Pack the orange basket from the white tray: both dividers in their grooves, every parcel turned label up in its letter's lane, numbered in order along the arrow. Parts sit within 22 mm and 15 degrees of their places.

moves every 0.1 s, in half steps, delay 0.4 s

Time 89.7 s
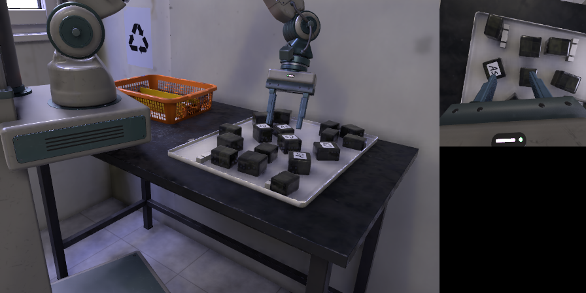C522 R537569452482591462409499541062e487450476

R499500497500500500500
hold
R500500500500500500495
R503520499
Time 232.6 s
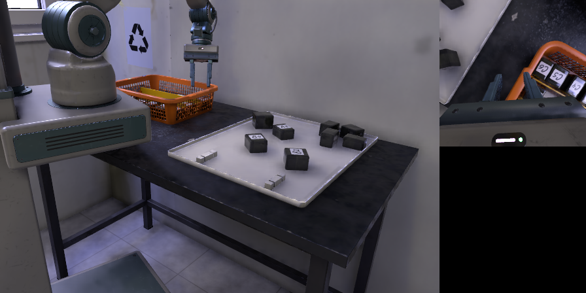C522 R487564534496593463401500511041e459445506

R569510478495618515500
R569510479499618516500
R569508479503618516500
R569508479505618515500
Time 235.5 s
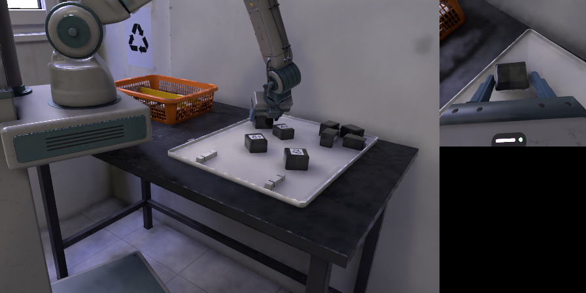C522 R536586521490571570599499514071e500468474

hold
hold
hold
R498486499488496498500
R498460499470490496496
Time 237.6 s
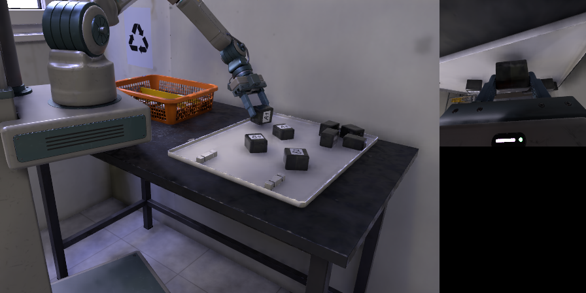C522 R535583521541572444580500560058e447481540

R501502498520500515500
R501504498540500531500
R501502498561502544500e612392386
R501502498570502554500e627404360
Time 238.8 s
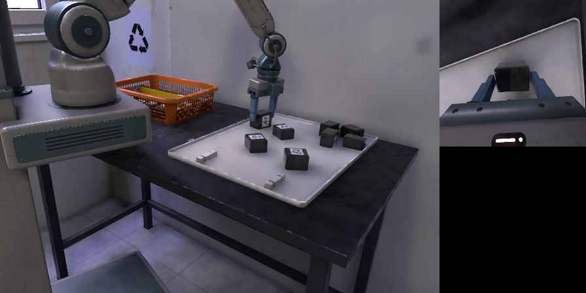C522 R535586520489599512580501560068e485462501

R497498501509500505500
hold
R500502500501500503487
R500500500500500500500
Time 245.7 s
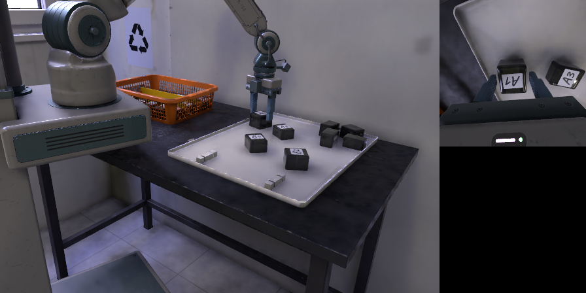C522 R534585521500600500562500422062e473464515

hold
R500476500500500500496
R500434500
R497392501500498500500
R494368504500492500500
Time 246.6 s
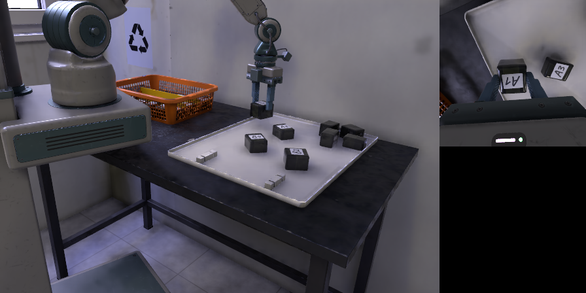C522 R534573521500600500563500422051e468457513

R391492587499392502500
R389500588499388502500
R389500586500388500500
R389500588500390500500
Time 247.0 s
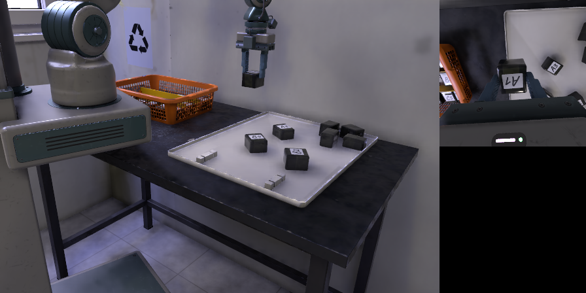C522 R524552529501600500586499448051e455444507

R389502588499390502500
R389500588499390502500
R389500586499390502500
R389500586499390502500
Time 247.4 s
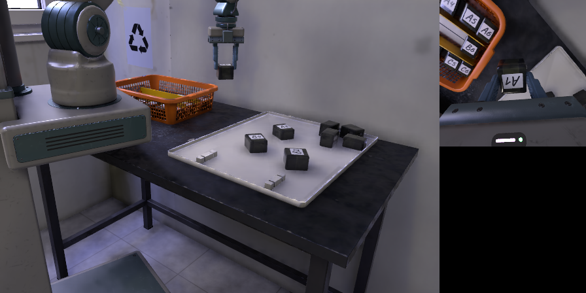C522 R502551547501600499597499524051e446439506

R389500586501388503500
R391500587501388503500
R389500586500390500500
R389502588500390500500
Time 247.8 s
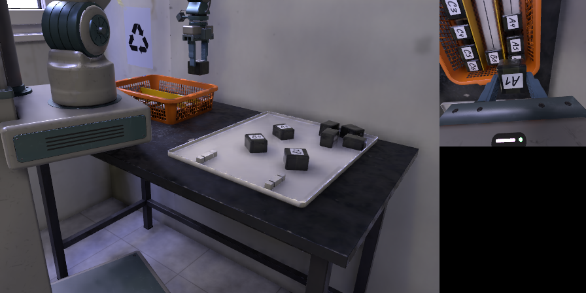C522 R479551564501600499552500586051e440439508

R395520582500396500500
R409550574500406500500
R433578553500430500500
R462592529501462503500
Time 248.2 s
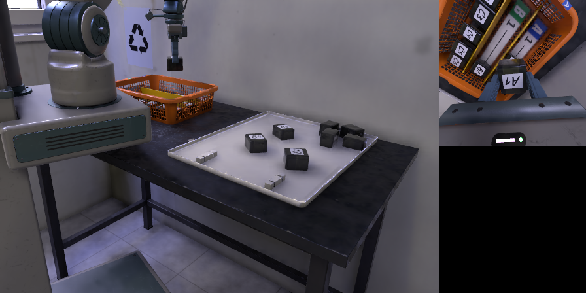C522 R457551582501600499475501597051e436442514

R490574509501486503500
R500538500
hold
R501498498
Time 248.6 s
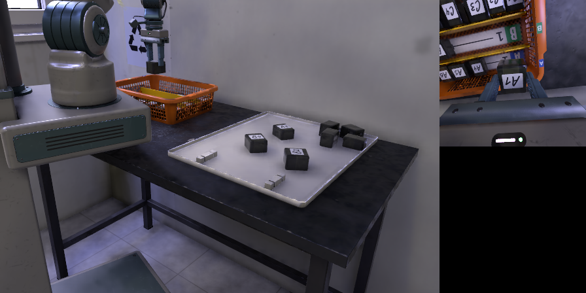C522 R437560597501600499421502562051e434452525

hold
hold
R500532500501502498500
R499564502
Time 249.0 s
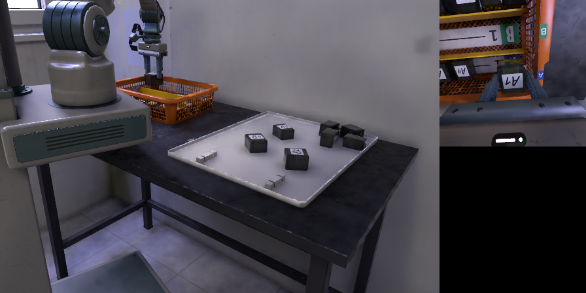C522 R436570598500600500417500556051e435458530

R499576502
R502558501
R503532497
hold
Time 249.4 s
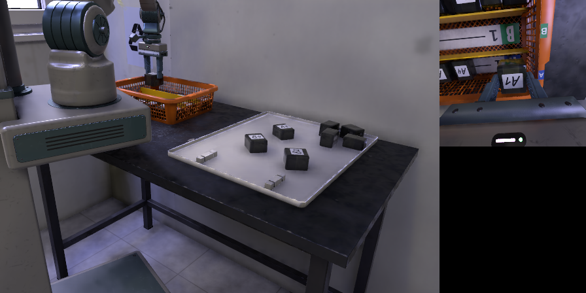C522 R436572598501600500418501557051e435458530

hold
hold
R500498500500500500510
R500498500500500500503
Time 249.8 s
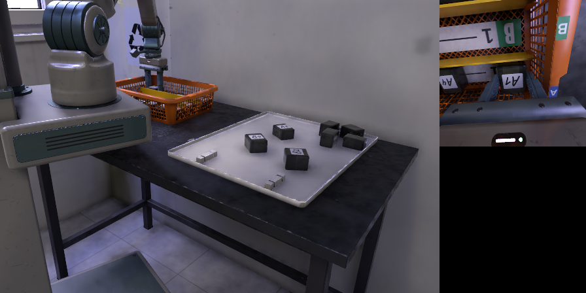C522 R436585598501600500418501557051e435465535

R500492500
R500458500
R503418497499502502500
R519390483499512502500
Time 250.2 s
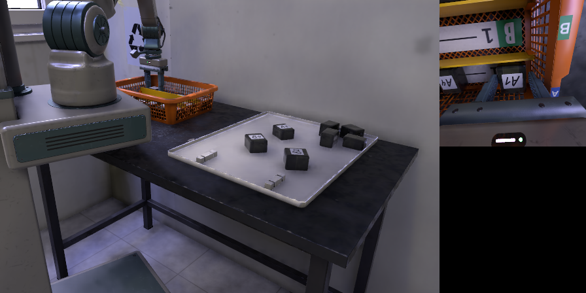C522 R436585599501600500418501557060e435465535

R541390468494524504500
R570424446491542507500
R593464427490558511500
R605496416489566513500
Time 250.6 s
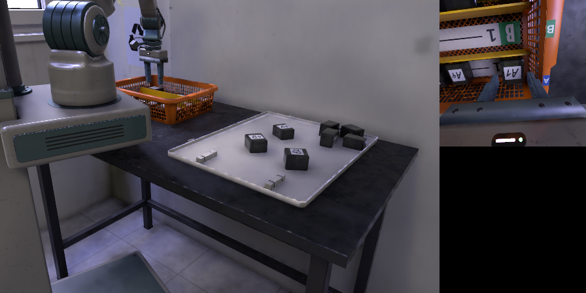C522 R437574598500600500419500558054e435461532

R608506415490568516500
R606514414492566516500
R606514414494566517500
R608512415496568518500
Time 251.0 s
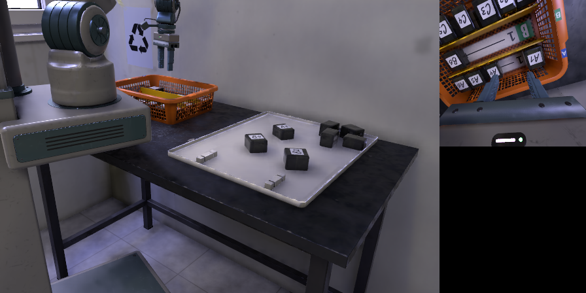C522 R452560586494600495441500581054e440450521

R608512415500568517500
R609512413502566518500
R606512414503566516500
R606514414505566517500
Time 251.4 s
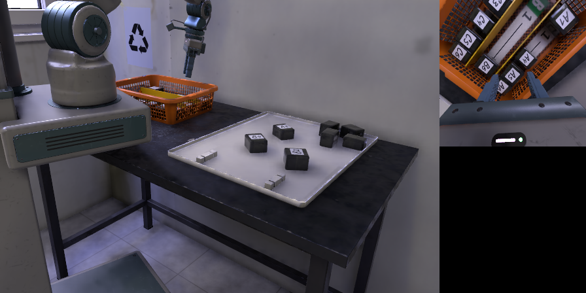C522 R474563569480598497485500599054e453448514

R606514414507566515500e569512435
R608512415508566513500e567514430
R607512417510568514500e560516430
R605512416512568513500
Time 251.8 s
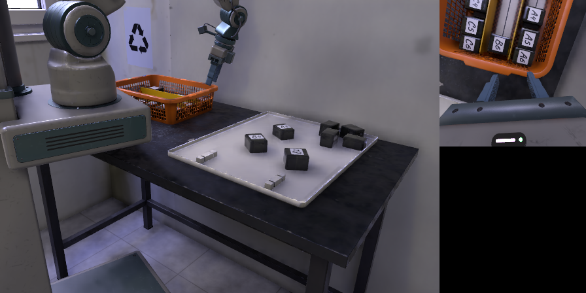C522 R495565552470595510533500595054e467448503

R606512414513568511500
R606512414514566507500
R606514414515566505500
R608512415516566503500
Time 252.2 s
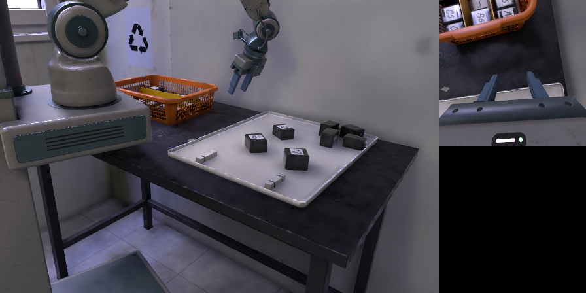C522 R517568535470590531572500569054e481451490

R608512415516568503500
R605512416516568501500
R604514415518568498500
R605512416517566495500
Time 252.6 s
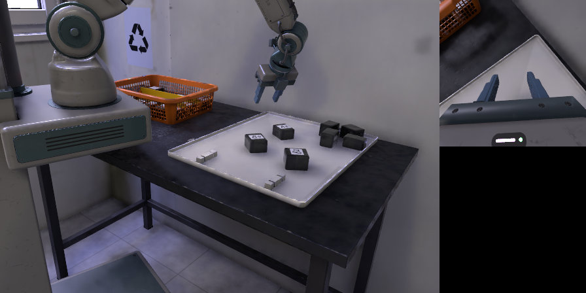C522 R539571517485584552596500528054e491455475

R605512418517566495500
R593510429513558494500
R574508441511546493500
R541504468506526496500
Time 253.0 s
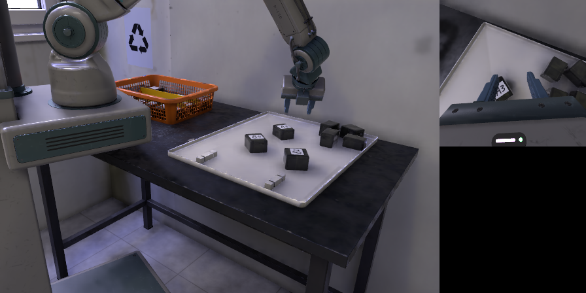C522 R561573500512577562598500480054e497460461

hold
R501498503
hold
R500500500
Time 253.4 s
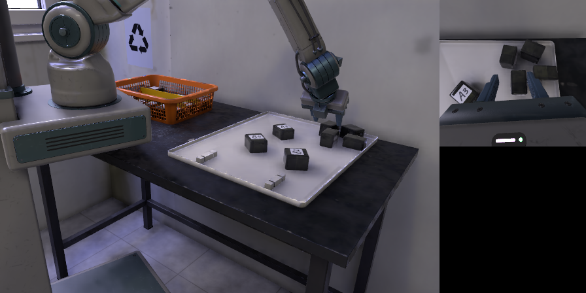C522 R579575486538571560584501446054e501465450

R500500500500502500500
R500516500500500500493
R503542499499498497500
R503560497
R503558499
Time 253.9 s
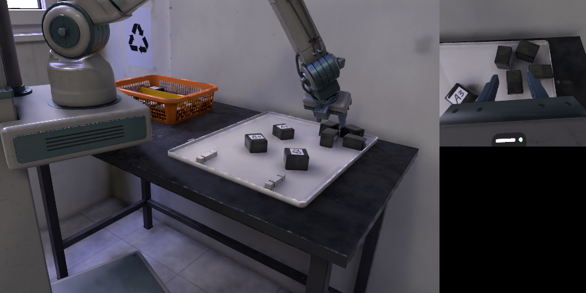C522 R579575486539571559583500445054e501466449

R500540500
hold
R500504500
hold
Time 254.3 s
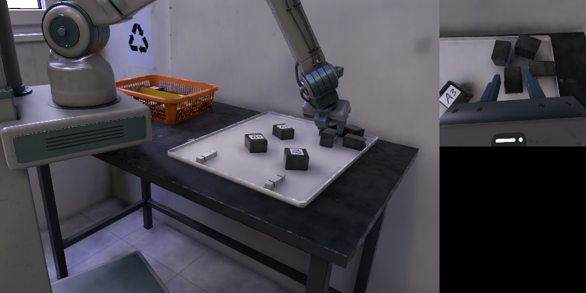C522 R580582486539570559584499445047e504471448

hold
R500500500500500500487
hold
hold
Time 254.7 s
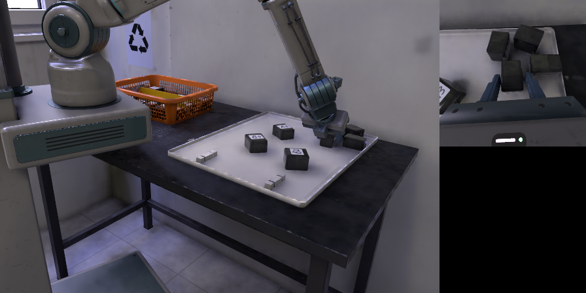C522 R580587486539570559584499445047e506475447

hold
R500480500495496502496
R500448500484486509500
R491416514469470517500
R474402531450454523500
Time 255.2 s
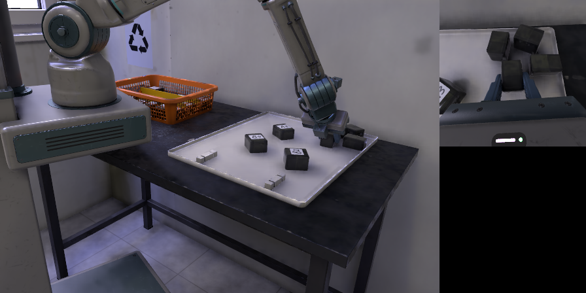C522 R580587486539570559584499445037e506475447

R452418553432442525500
R429454575418436522500
R413486592411432513500
R408498601410430503500
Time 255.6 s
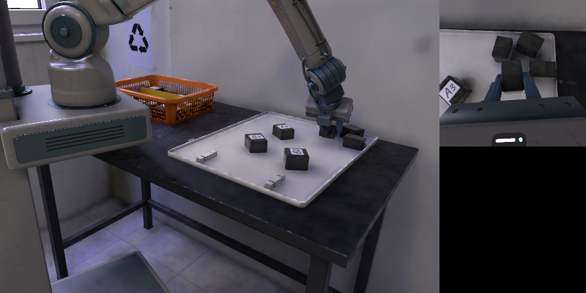C522 R580579486529578555589499454037e503468456

R410502600412430491500
R414508595415432481500e376528668
R426532580423436473500e372552655
R449568554433440468500e383590641
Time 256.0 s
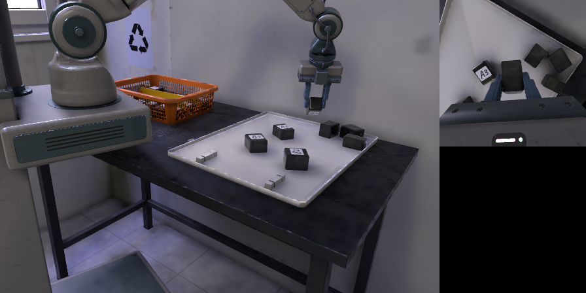C522 R567568500502599513600499496037e492462489

R473590529447452471500e404614617
R490578511466468477500
R497548503483482488500
R500522500493492495500
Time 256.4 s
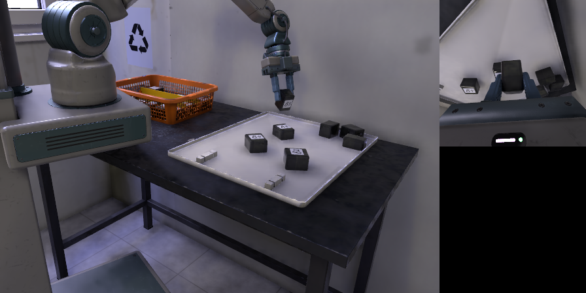C522 R550570518520589460590499543037e468468523

hold
hold
R498504499519500517510
R498504499541500535500
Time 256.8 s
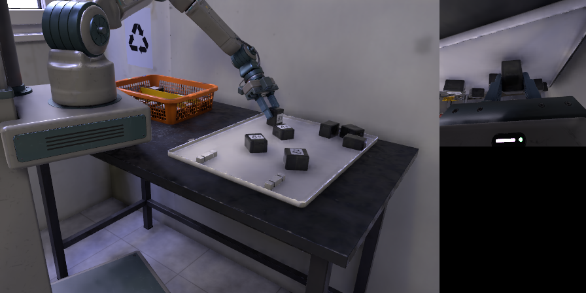C522 R546585522545571446577500564037e453487540

R500502494561500551500e614390381
R501498496571500559500e623410359
R500496500572500561500e620444356
R501496503572500561500e620478351
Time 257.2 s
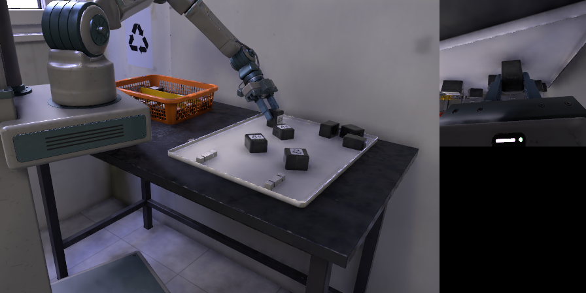C522 R546586523544574449576501565045e455485539

R501498504574500562500
R501494503578500563500
R502494501576500560500
R502494501571500557500
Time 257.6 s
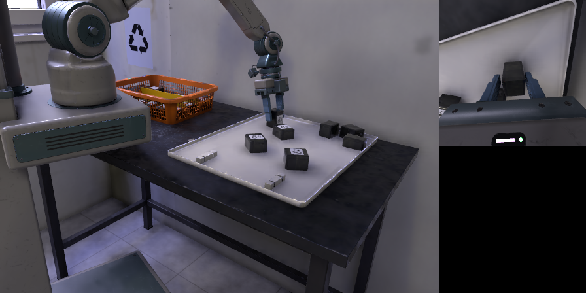C522 R546586521510599487576501565047e478468514

R502494501551500541500
hold
hold
R497498501
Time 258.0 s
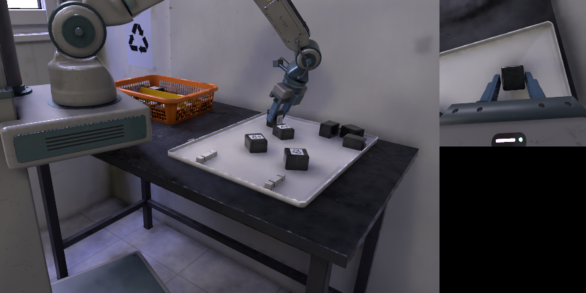C522 R546586522468588535575501566047e502475485

R500500500502500501487
hold
hold
R500500500
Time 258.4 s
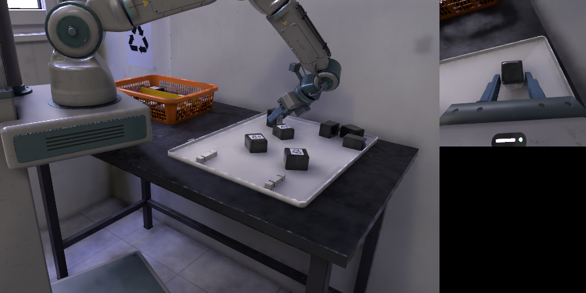C522 R546585522454571553575500566047e509486475

hold
R500492500482500485496
R499482502459500467500
R497478503436500446500
R496484501425500436500
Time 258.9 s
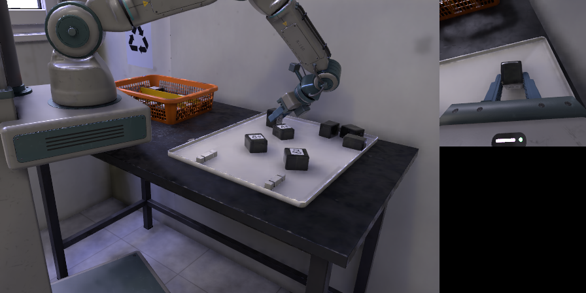C522 R546585522453571553575500566037e509486475

R499494497418500431500e379430640
R501502498417500429500e382474645
R502512501417500429500e379522659
R499522504419500429500e377574671
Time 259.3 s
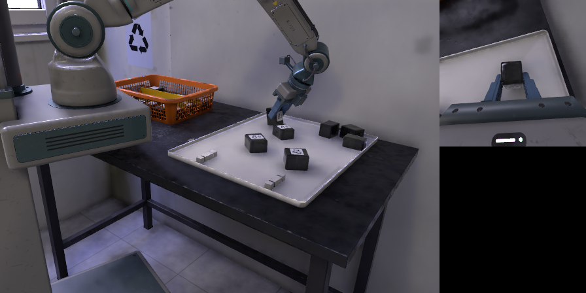C522 R546583522470589534575500566037e500473485

R501522504432500440500e389602650
R503518503448498454500e411604611
R503510499471498473500
R502506501488500487500
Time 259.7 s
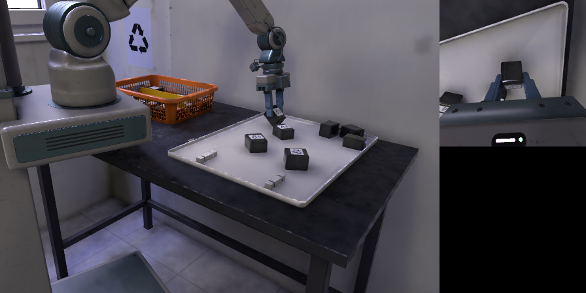C522 R546583521517596479576501565037e476465514

hold
R501502498
R499502497500500500510
R499502497511500510500
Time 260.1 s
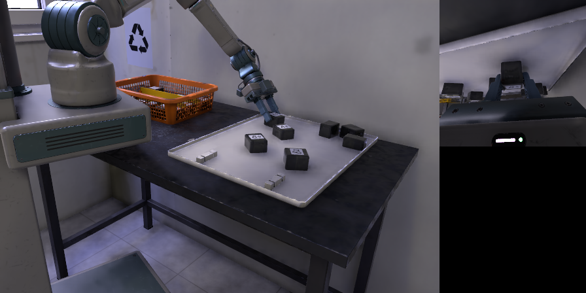C522 R546587522546572447576500566037e458483537

R501502498528500524500
R503498497547500542500
R501496496562498553500e614410360
R503492499566498555500
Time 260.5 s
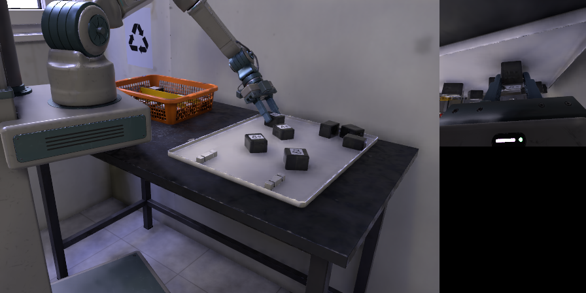C522 R546587522546571446576500565047e457484538

R502492501561500551500
R504492501544500537500
hold
R497498503
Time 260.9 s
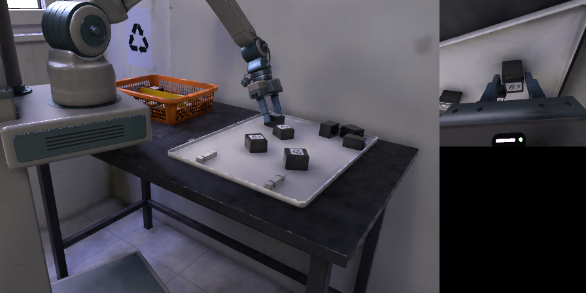C522 R546587522525592470576501565047e474470520

hold
R501500498500500500487
hold
hold
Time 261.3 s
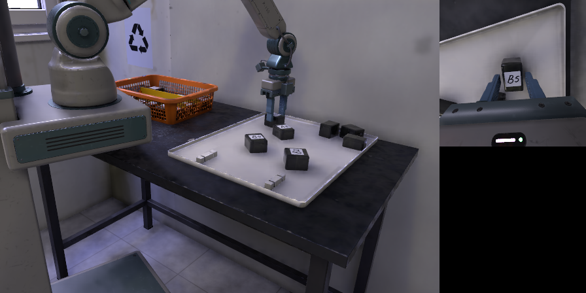C522 R546586521501600499575500566047e490465496

hold
R500500500500500500496
R500470500
R500426500
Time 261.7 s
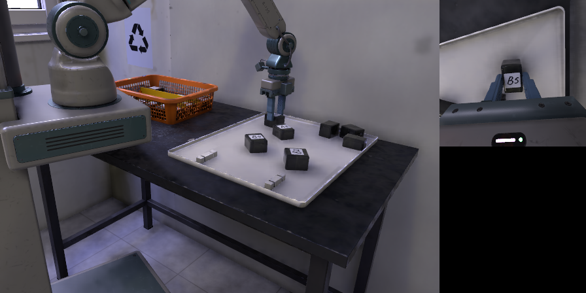C522 R546586522501600499575500566037e490465496

R490388505500484500500
R475376510499460502500
R455400518499428502500
R441438524500402500500
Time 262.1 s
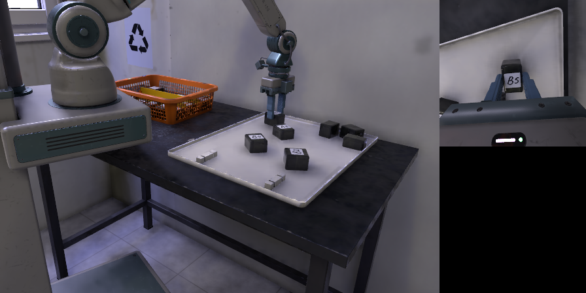C522 R546582522501600499575500566037e489464496

R431474529500386500500
R427490532500382500500
R427498532499380502500
R428500530499380502500
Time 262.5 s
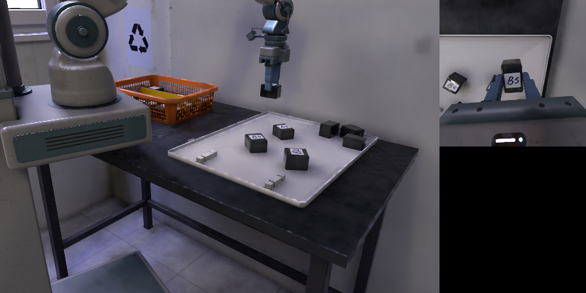C522 R540561524501600500547500588037e480450491

R430500531500380500500
R428500530500382500500
R427498532500382500500
R428498530500380500500
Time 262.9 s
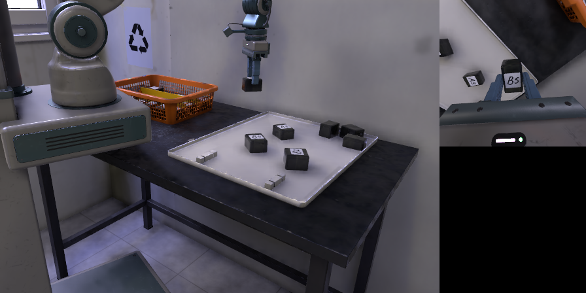C522 R525559530501600500466501594037e475444486

R430500531499380502500
R428500530499382502500
R428500530500382500500
R428500530502380501500e511504493
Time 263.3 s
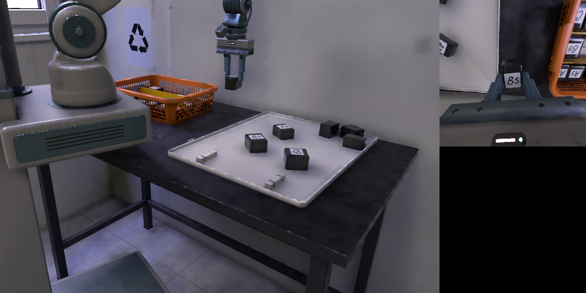C522 R510559537501600500407501537037e473442483

R428500530502380501500e515508495
R430500531500382500500e515512499
R428498530500382500500
R428498530500382500500
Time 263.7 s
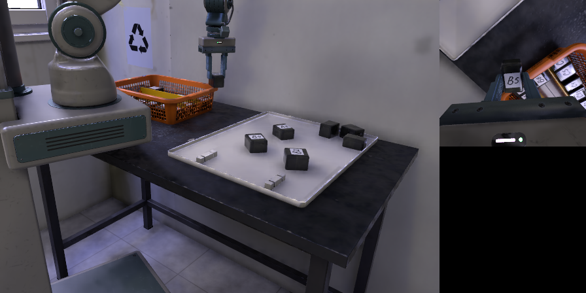C522 R496559543501600500411500455037e473441482

R428500530500380500500
R427500532500380500500
R427510532502382501500
R430524531502384501500
